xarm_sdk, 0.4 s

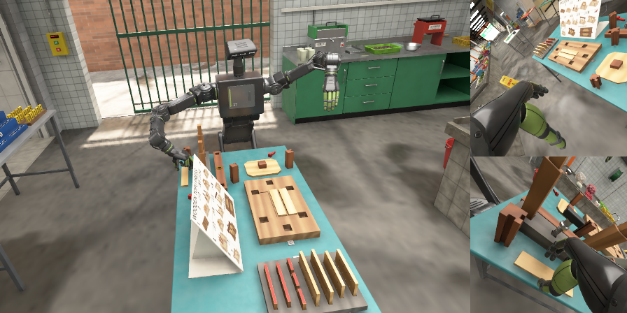R 487 -383 43, -1 0 -100, 1 100 0, 47, tips 15 16 124, 24 78 125, 7 78 125, -10 40 66, -21 39 59. L 481 380 314, 0 0 -100, -94 34 0, 96, tips 15 12 123, 21 -106 124, 4 -106 125, -13 -107 122, -28 -104 102. Base. Camera 1934 -264 903, -86 9 -49, 14 99 -6
right.set_servo_cartesian([487.4, -382.8, 43.1, -179.9, -0.3, 179.3])
right.set_gripper_position(420)
right.move_thumb(15.0, 15.9, 124.0)
right.move_index(23.7, 78.4, 125.4)
right.move_middle(6.5, 78.4, 125.0)
right.move_ring(-9.6, 40.0, 65.7)
right.move_little(-21.3, 39.1, 59.5)
left.set_servo_cartesian([480.9, 380.5, 313.7, 179.9, 0.2, -109.9])
left.set_gripper_position(850)
left.move_thumb(15.1, 12.0, 123.1)
left.move_index(21.1, -105.6, 124.2)
left.move_middle(4.0, -106.2, 125.3)
left.move_ring(-12.6, -106.9, 121.5)
left.move_little(-28.2, -104.4, 102.2)
base.move(0.0, 0.0, 0.0)

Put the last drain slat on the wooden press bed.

right.set_servo_cartesian([488.5, -382.7, 21.8, -179.9, -0.3, 179.3])
right.set_gripper_position(349)
right.move_thumb(15.0, 19.9, 124.0)
right.move_index(23.7, 73.4, 125.4)
right.move_middle(6.5, 73.4, 125.0)
right.move_little(-20.9, 39.1, 58.8)
left.set_servo_cartesian([480.7, 380.5, 313.8, 179.9, 0.2, -110.0])
base.move(0.0, -0.1, 0.0)
